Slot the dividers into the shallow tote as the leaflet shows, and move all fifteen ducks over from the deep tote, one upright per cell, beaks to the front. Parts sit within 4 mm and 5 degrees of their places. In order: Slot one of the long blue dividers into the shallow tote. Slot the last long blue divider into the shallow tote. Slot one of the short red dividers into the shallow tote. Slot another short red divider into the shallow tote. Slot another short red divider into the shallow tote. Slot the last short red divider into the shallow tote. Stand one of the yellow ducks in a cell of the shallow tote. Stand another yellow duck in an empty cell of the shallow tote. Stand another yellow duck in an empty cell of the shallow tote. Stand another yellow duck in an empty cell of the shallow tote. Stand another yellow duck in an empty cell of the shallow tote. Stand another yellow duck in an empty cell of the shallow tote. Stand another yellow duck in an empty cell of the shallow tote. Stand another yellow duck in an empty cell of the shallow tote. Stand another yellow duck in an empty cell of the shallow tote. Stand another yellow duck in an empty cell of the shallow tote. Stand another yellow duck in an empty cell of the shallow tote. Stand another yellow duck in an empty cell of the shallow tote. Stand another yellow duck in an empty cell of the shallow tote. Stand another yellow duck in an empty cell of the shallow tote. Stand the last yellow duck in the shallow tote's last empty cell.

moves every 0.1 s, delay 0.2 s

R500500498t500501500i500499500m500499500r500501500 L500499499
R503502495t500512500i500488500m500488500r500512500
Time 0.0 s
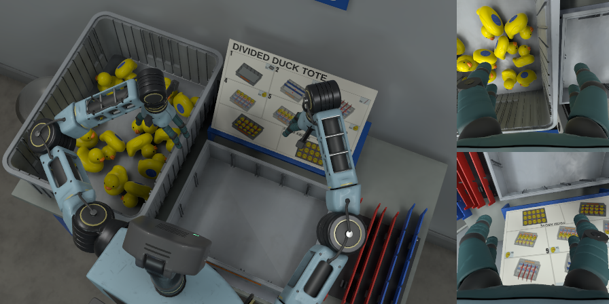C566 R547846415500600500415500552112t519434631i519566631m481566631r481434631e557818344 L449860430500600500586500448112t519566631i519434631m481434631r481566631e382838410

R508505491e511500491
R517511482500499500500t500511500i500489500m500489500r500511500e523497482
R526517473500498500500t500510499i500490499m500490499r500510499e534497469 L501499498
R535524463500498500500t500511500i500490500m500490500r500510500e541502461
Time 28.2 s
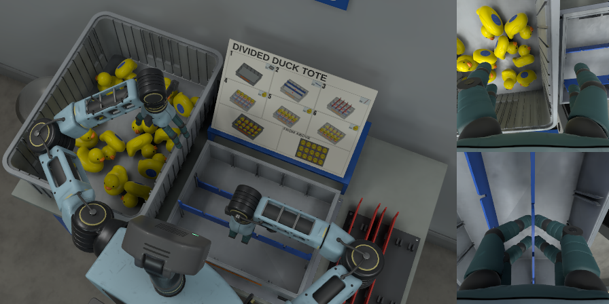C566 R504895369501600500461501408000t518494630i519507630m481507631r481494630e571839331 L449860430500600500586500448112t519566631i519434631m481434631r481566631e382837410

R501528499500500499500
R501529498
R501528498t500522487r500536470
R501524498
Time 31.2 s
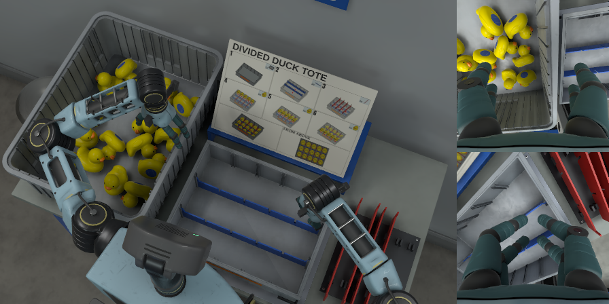C566 R560879378505599514564507424013t518486631i519515631m481514631r481487631e585831300 L449860430500600500586500448112t519566631i519434631m481434631r481566631e382837409

R558537508503468492500
R549538507503471493500
R536533504502479494500
R523525503502487496500
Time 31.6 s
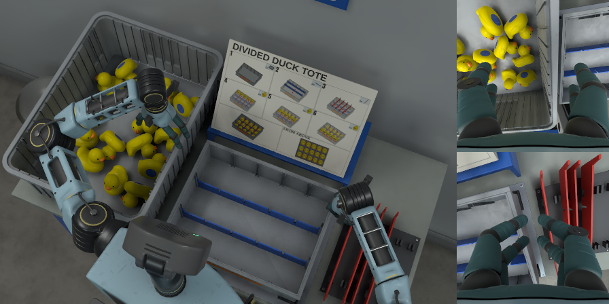C566 R577890380507598518586503450013t518486631i519515632m481514631r481487631e586833294 L449860430500600500586500448112t519566631i519434631m481434631r481566631e382837409

R511515501501493497500
hold
hold
hold
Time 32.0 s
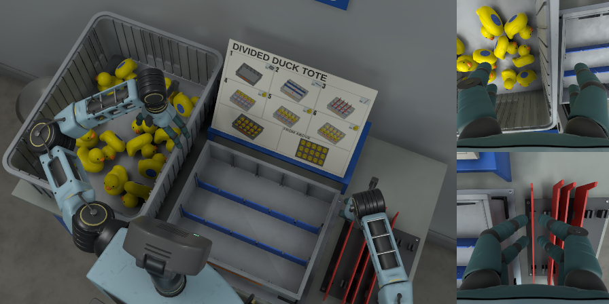C566 R584896381508598520592500461013t518486631i519515632m481514631r481487631e586835294 L449860430500600500586500448112t519566631i519434631m481434631r481566631e382837409

hold
hold
hold
R499500500
hold
hold
R499499499
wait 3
R497502492498500501500
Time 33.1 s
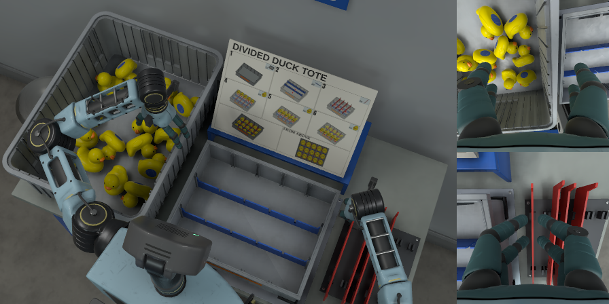C566 R583896381508598520592500461013t518486631i519515632m481514631r481487631e586835294 L449860430500600500586500448112t519566631i519434631m481434631r481566631e382837410

R493506483495500502500
R489512473492500503500
R487516467490500504500
R487520465489500504500
R487522466489500504500
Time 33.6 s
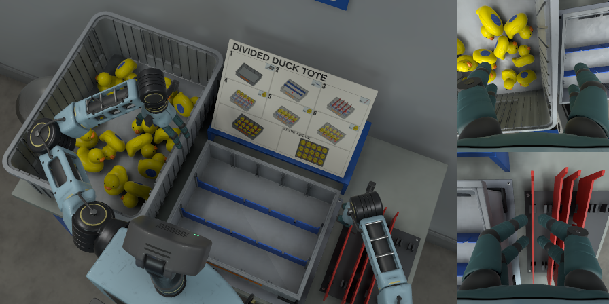C566 R580900373505599513592500461013t518486631i519515632m481514631r481487631e586836291 L449860430500600500586500448112t519566631i519434631m481434631r481566631e382837409

R490523473492500504500
R492522480494500503500
R495518489
R498515494
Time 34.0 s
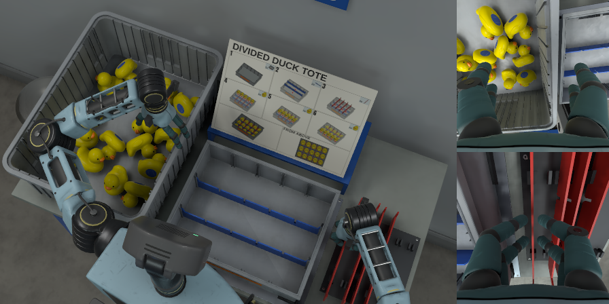C566 R576907364501600503592500461013t518486631i519515632m481514631r481487631e586838288 L449860430500600500586500448112t519566631i519434631m481434631r481566631e382837410

R499510497499500500500
R499507498
R499503499
hold
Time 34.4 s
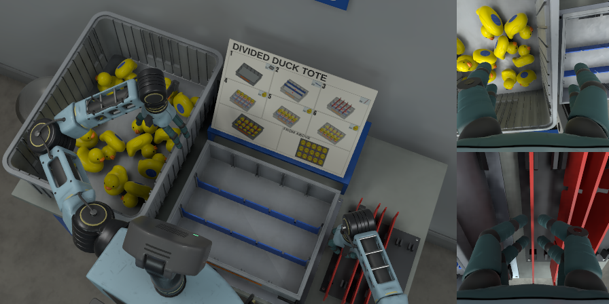C566 R575912362500600501592500461013t518486631i519515632m481514631r481487631e585839288 L449860430500600500586500448112t519566631i519434631m481434631r481566631e382837410

hold
Rt500506500i500494500m500495500r500504501
hold
Rt500506500i500494500m500495500r500504500
Rt500506500i500494500m500495500r500506500
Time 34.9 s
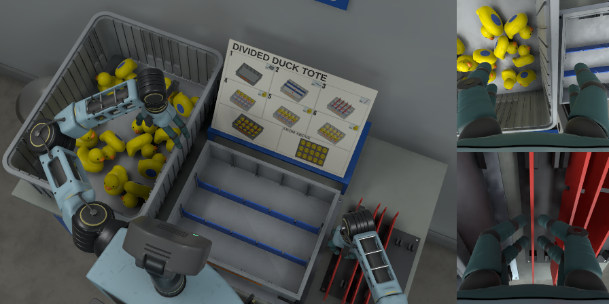C566 R575913362500600501592500461008t518488632i519513632m481513631r481488631e585839288 L449860430500600500586500448112t519566631i519434631m481434631r481566631e382837410

R500498499t500501500i500494500m500495500r500506500
R500492499t500502499i500497499m500498499r500502499
R500482499t500512493i500482490m500483491r500515491
R499465500t500522487i500469479m500470480r500529480
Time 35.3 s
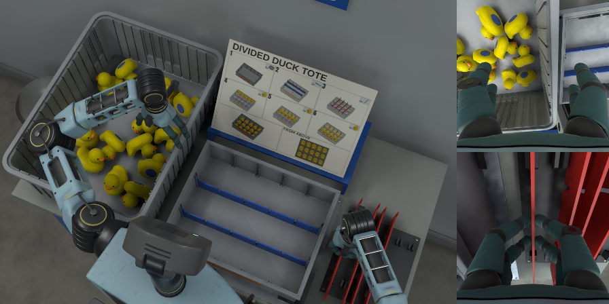C566 R575912362500600501592500461001t518491632i519509633m481509632r481492632e585839288 L449860430500600500586500448112t519566631i519434631m481434631r481566631e382837410

R499449500t500528482i500462469m500463471r500537471e502482496
R495437501
R487433503t500526483
R467445509
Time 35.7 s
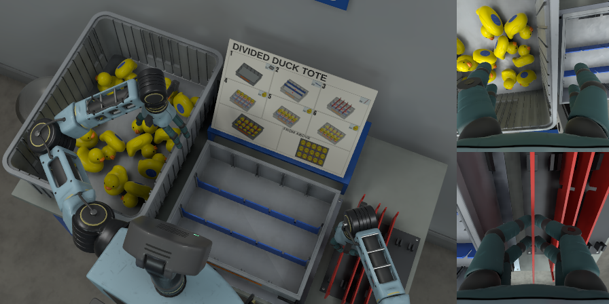C566 R575897362500600501592500461000t518494630i519507631m481507630r481493630e586834286 L449860430500600500586500448112t519566631i519434631m481434631r481566631e382837410

R447463515
R432482519
R426493521
R425498521
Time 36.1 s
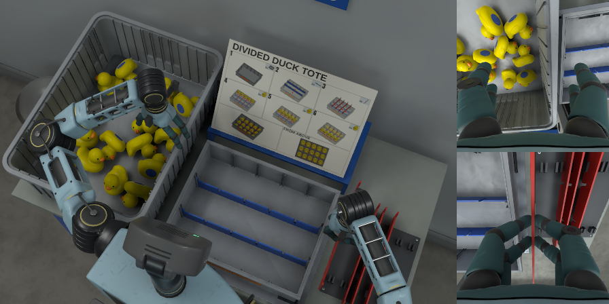C566 R560882367500600501592500461000t518494630i519507631m481507630r481493630e586830295 L449860430500600500586500448112t519566631i519434631m481434631r481566631e382837410

R424500521
R424500521e476498560
R423501521
R423501521
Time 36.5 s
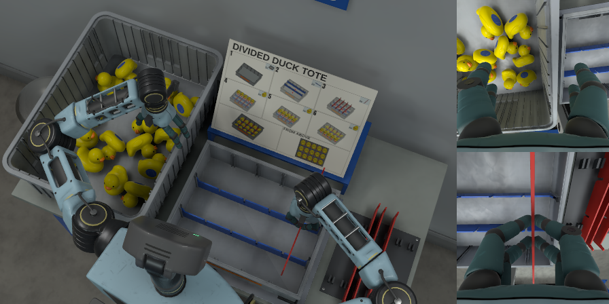C566 R538882375501600500592499461000t518494630i519507631m481507630r481493630e581831315 L449860430500600500586500448112t519566631i519434631m481434631r481566631e382837410

R423501521
R424501521
R425501520
R429503519
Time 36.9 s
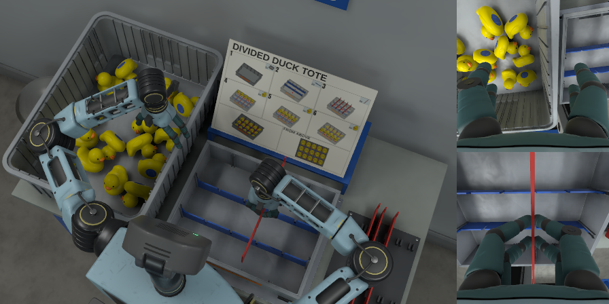C566 R508882385501600500592499461000t518494630i519507631m481507630r481493630e567830336 L449860430500600500586500448112t519566631i519434631m481434631r481566631e382837409

R436506517502500501500
R451508513
R467508508
R482506504
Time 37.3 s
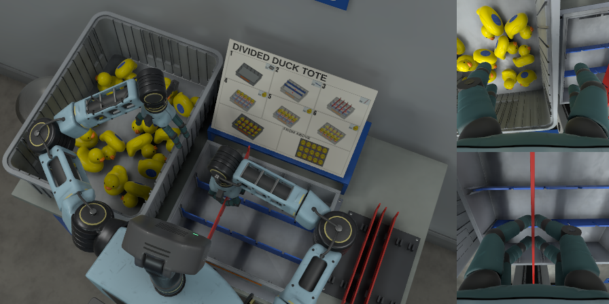C566 R486884392501600500592499461000t518494630i519507631m481507630r481493630e550831350 L448860430500600500586500448112t519566631i519434631m481434631r481566631e382837410

hold
hold
hold
hold
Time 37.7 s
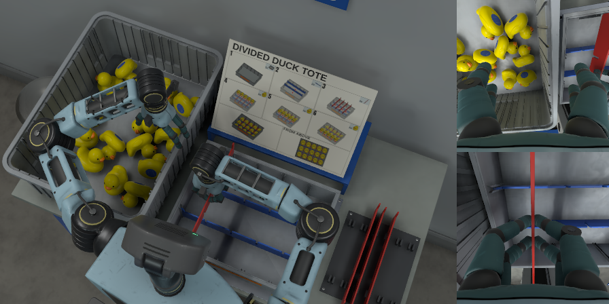C566 R482886393500600501592500461000t518494630i519507631m481507630r481493630e546832351 L449860430500600500586500448112t519566631i519434631m481434631r481566631e382837410

hold
Rt500525484i500462469r500535473
R501499498
R502499498
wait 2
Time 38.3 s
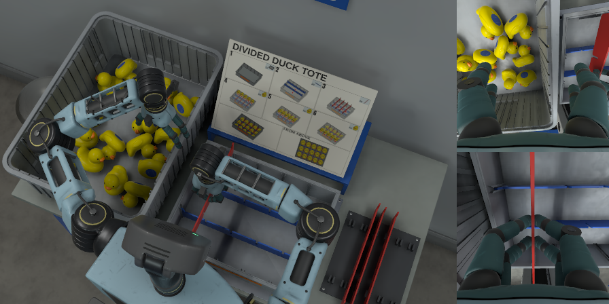C566 R482886393500600501592500461000t518494630i519507631m481507630r481493630e546832351 L449860430500600500586500448112t519566631i519434631m481434631r481566631e382837409

hold
R500500499
R499501499501500500500
R499503499502500499500
R499505498503500499500
R499506498503500499500
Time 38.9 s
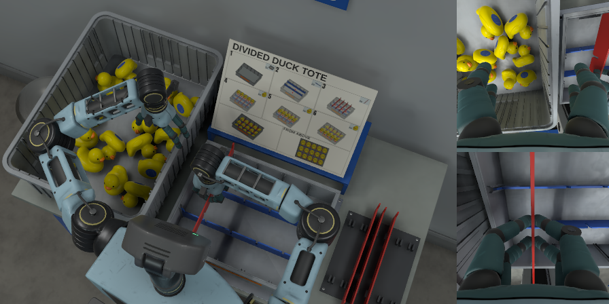C566 R482886393500600502592501461000t518494630i519507631m481507630r481493630e546832351 L449860430500600500586500448112t519566631i519434631m481434631r481566631e382837410

R500506497503500499500
R500506497
R500506497
R500506497500500500500
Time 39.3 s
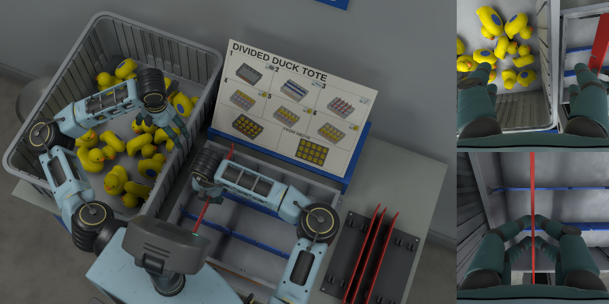C566 R481888393502600505592500461000t518494630i519507631m481507630r481493630e546832351 L449860430500600500586500448112t519566631i519434631m481434631r481566631e382837410

R500506498499500500500
R500507498
R500507499499500501500
R500507499498500501500
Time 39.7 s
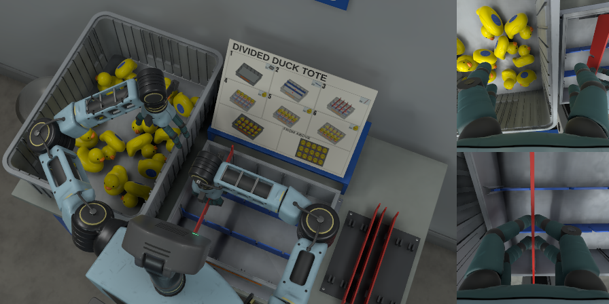C566 R481891393502600504592500461000t518494630i519507631m481507630r481494630e546833351 L449860430500600500586500448112t519566631i519434631m481434631r481566631e382837410

R500507499498500501500
R500506499498500501500
R500504499
hold
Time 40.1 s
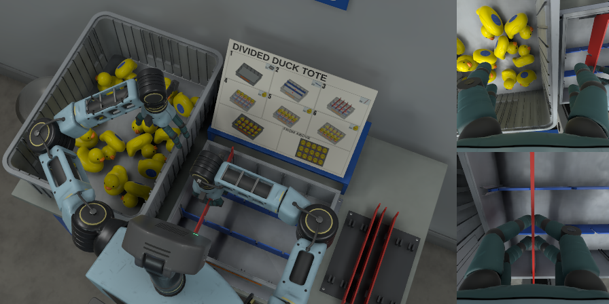C566 R481893393501600502592500461000t518494630i519507631m481507630r481494630e546835351 L449860430500600500586500448112t519566631i519434631m481434631r481566631e382837409

hold
R500501499
R500507499
R500514499500500500500
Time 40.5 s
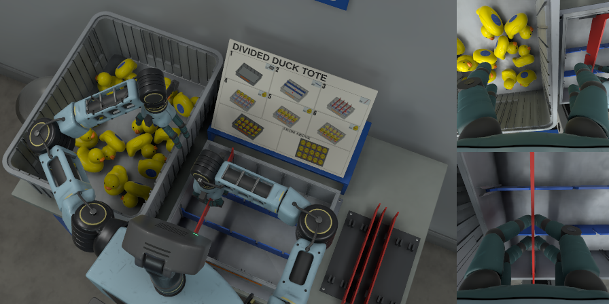C566 R481894393500600501592500461000t518494630i519507631m481507630r481493630e546835351 L449860430500600500586500448112t519566631i519434631m481434631r481566631e382837409

R500522499
R501527499
R501529499
R500528499500500501500
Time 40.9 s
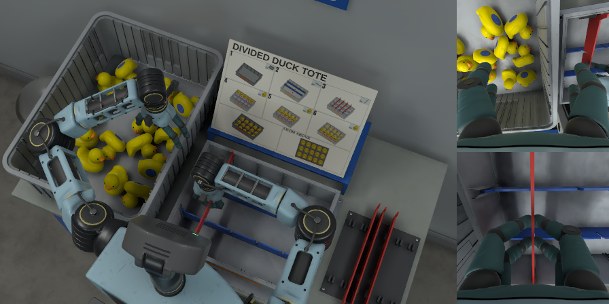C566 R481901393501600501592500461000t518494630i519507631m481507630r481493630e545838351 L449860430500600500586500448112t519566631i519434631m481434631r481566631e382837409

R500524498
R500519498
R500513499
R500508499
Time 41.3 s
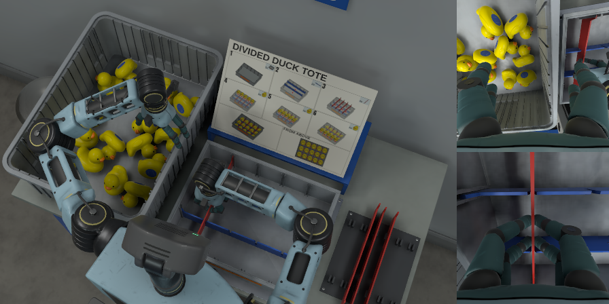C566 R481911393500600501592500461000t518494630i519507631m481507630r481493630e544842351 L449860430500600500586500448112t519566631i519434631m481434631r481566631e382837409

R500504499
hold
hold
R500501499t500519490i500469478m500471481r500528482
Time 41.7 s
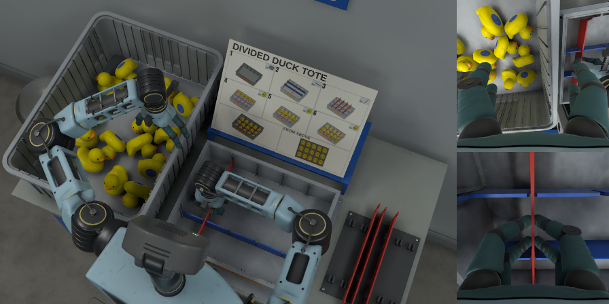C566 R481912393500600501592500461000t518494630i519507631m481507630r481493630e544843351 L449860430500600500586500448112t519566631i519434631m481434631r481566631e382837409

Rt500507497i500488494m500489495r500510495
Rt500499500i500501500m500501500r500499500
R501499499t500497500i500503500m500503500r500497500
R502492499t500495500i500505500m500505500r500495500
R503483498t500494500i500507500m500506500r500494500
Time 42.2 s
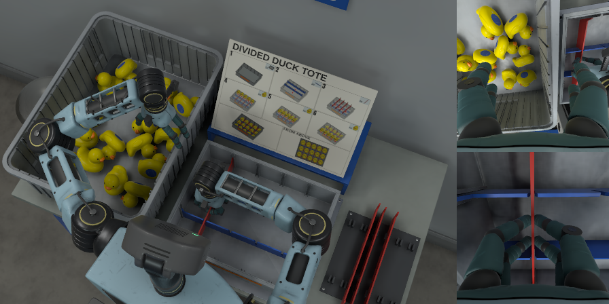C566 R481912393500600501592500461003t518491631i519509631m481509631r481491631e544843351 L449860430500600500586500448112t519566631i519434631m481434631r481566631e382837409

R508467497
R515455496501500499500i500503499m500503500r500497500
R531449495502500499500m500501500
R546450493502500499500
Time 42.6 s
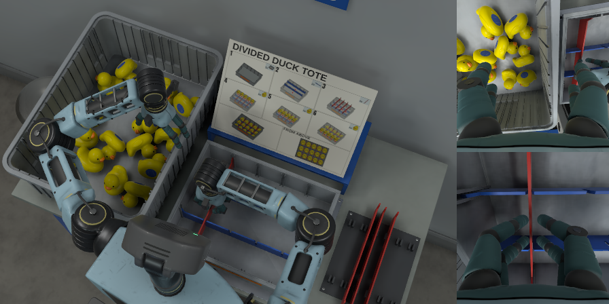C566 R484903393500600501592501461013t518486631i519515631m481514631r481486631e547839350 L449860430500600500586500448112t519566631i519434631m481434631r481566631e382837410

R558454491502500499500
R565459489502500498500
R569464489503500498500
R570468488
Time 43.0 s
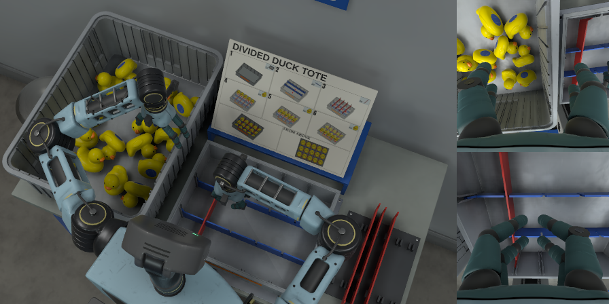C566 R504885389501600506592501461013t518485631i519515630m481514631r481485631e562831341 L449860430500600500586500448112t519566631i519434631m481434631r481566631e382837409

R573476488502500498500
R575484487502500498500
R576491487502500498500
R577496487502500498500
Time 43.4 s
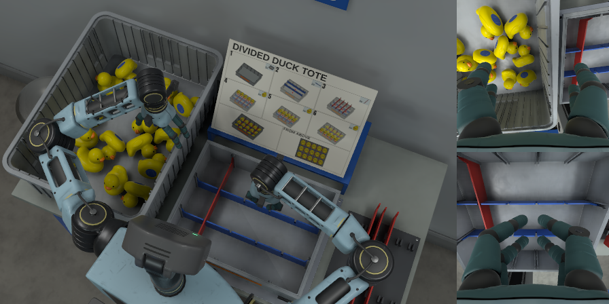C566 R529877385503600509592501461013t518485631i519515630m481514631r481485631e576827324 L449860430500600500586500448112t519566631i519434631m481434631r481566631e382837409

R578499487503500498500
R578501488
R577503488503501498500
R576506488503501498500
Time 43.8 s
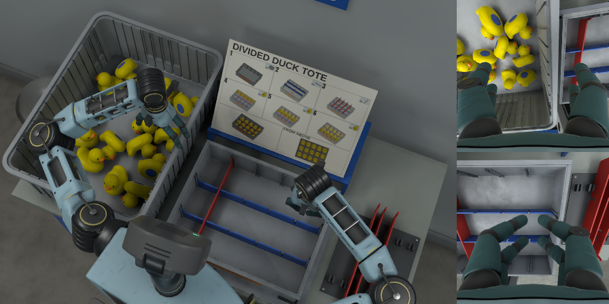C566 R556877380504599512592501462013t518485631i519515630m481514631r481485631e584828305 L449860430500600500586500448112t519566631i519434631m481434631r481566631e382837409

R575513488503500498500
R574519487503500498500
R573525488503500498500e502506474
R571528488503500498500e501504480
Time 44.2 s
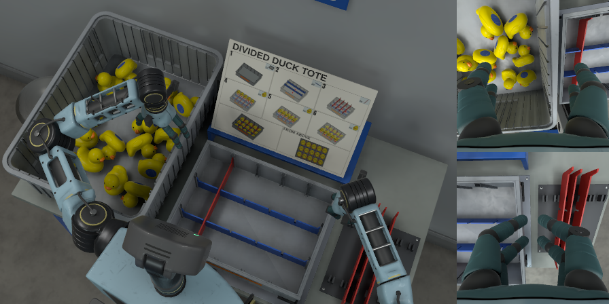C566 R581882375505599516592501461013t518485631i519515630m481514631r481485631e586830292 L449860430500600500586500448112t519566631i519434631m481434631r481566631e382837409

R565530489503500498500
R556530490503501497500
R542526492
R528520495
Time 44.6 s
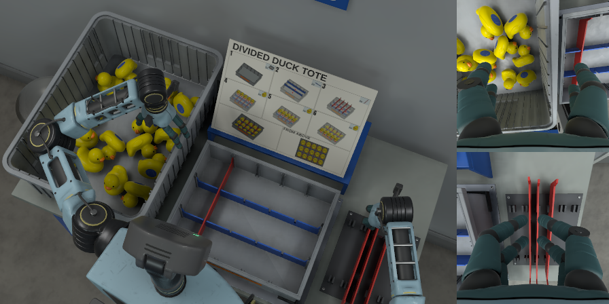C566 R603892371507598518592501461013t518485631i519515630m481514631r481485631e586832286 L449860430500600500586500448112t519566631i519434631m481434631r481566631e382837409

R515512497501500499500
hold
hold
hold
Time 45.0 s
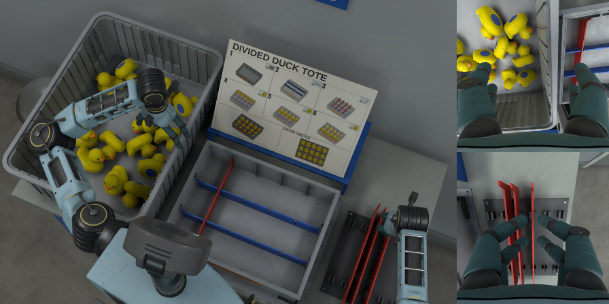C566 R608896370507598519592501461013t518485631i519515630m481514631r481485631e586834286 L449860430500600500586500448112t519566631i519434631m481434631r481566631e382837409

hold
hold
hold
R498499500
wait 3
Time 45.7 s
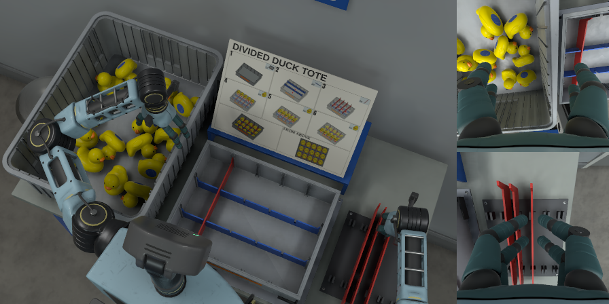C566 R608896370508598519592500461013t518485631i519515630m481514631r481485631e586834286 L449860430500600500586500448112t519566631i519434631m481434631r481566631e382837410

hold
R496503491498500501500
R493506483495500502500
R489512473492500503500
R487516467490500503500
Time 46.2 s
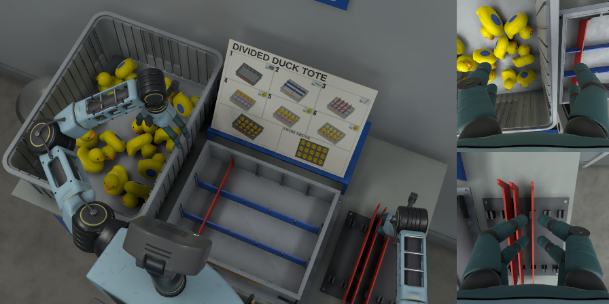C566 R607898367506598516592500461013t518485631i519515630m481514631r481485631e586834284 L449860430500600500586500448112t519566631i519434631m481434631r481566631e382837410

R486520465490500504500
R486522467490500504500
R489522473492500503500
R492522480494500502500
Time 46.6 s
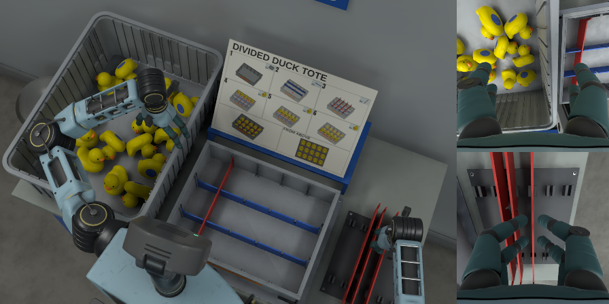C566 R602905356502600505592500461013t518485631i519515630m481514631r481485631e585835280 L449860430500600500586500448112t519566631i519434631m481434631r481566631e382837410

R496518488496500502500
R497514494
R499510498
R499507499
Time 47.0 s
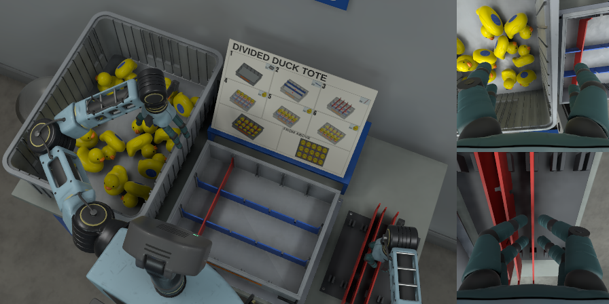C566 R600911352500600500592500461013t518485631i519515630m481514631r481485631e585836279 L449860430500600500586500448112t519566631i519434631m481434631r481566631e382837410

hold
hold
hold
hold
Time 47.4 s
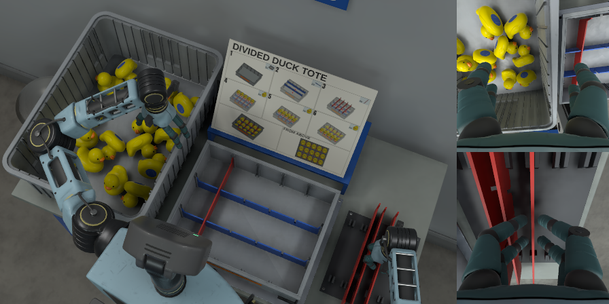C566 R600913352500600500592500461013t518485631i519515630m481514631r481485631e585837279 L449860430500600500586500448112t519566631i519434631m481434631r481566631e382837410

Rt500504500i500496500m500496500r500504500
hold
Rt500504500m500496500
Rt500505500i500496500m500496500r500504500
Rm500496500r500504500
Rt500505500i500496500m500496500r500504500
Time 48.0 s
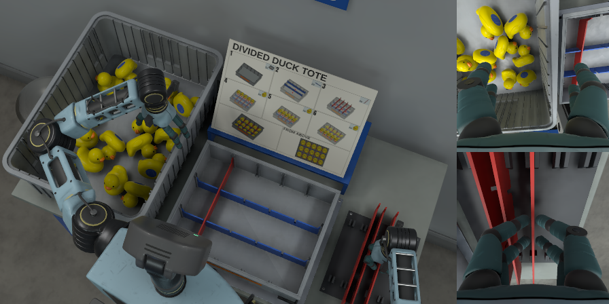C566 R600913352500600500592500461006t518489631i519511630m481511631r481489631e585837279 L449860430500600500586500448112t519566631i519434631m481434631r481566631e382837410

Rt500499500m500501500r500504500
Rt500505498i500493497m500492497r500507497
Rt500515492i500478488m500477487r500521488
Rt500524485i500467476m500465475r500533476
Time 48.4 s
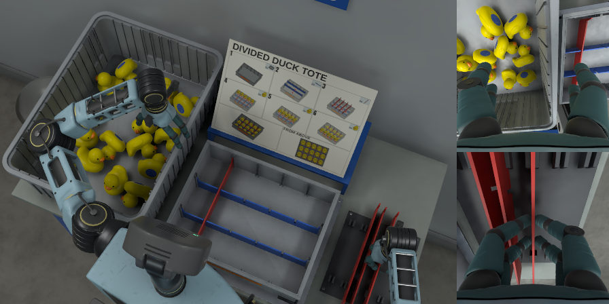C566 R600913352500600500592500461002t518491631i519509631m481510631r481492631e585837279 L449860430500600500586500448112t519566631i519434631m481434631r481566631e382837410

R499495499t500525483i500464472m500463471r500535472
R499487499i500465473m500464472r500535473
R500474500
R500459500t500524485
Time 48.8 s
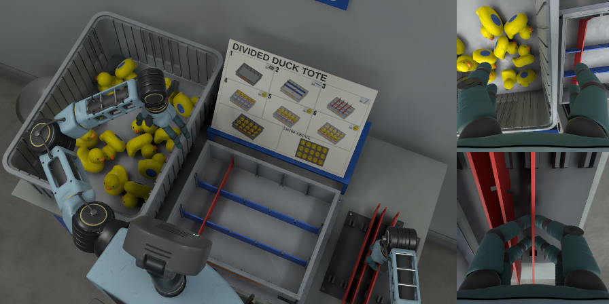C566 R600911352500600500592500461000t518494630i519507630m481507630r481494630e585836279 L449860430500600500586500448112t519566631i519434631m481434631r481566631e382837410

R497445500
R494435501
R481438505
R462452511e502489509
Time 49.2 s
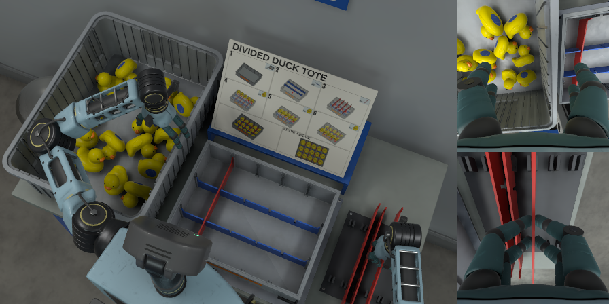C566 R600898352500600501592500461000t518494630i519507630m481507630r481494630e585833276 L449860430500600500586500448112t519566631i519434631m481434631r481566631e382837410

R444471516e503492517
R433486519e503495524
R428495520e503499530
R427499520e501500536
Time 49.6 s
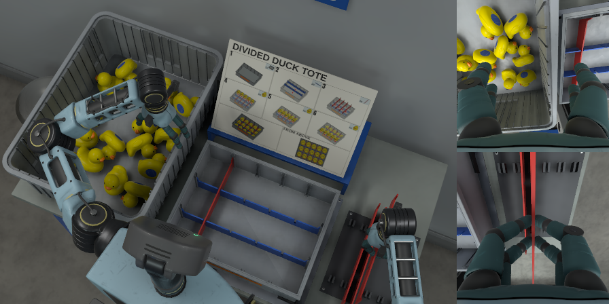C566 R584882357500600501592500461000t518494630i519507630m481507630r481494630e585830280 L449860430500600500586500448112t519566631i519434631m481434631r481566631e382837409

R427500521e500500542
R427500521e496500547
R427501521e494500551
R427501520e487499554
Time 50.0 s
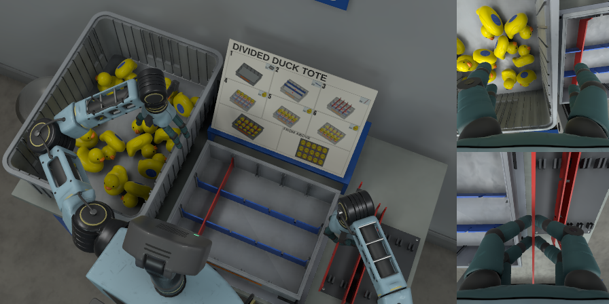C566 R559882366500600500592500461000t518494630i519507630m481507630r481494630e586830294 L449860430500600500586500448112t519566631i519434631m481434631r481566631e382837409

R426501520
R426501520
R426501520
R427501520
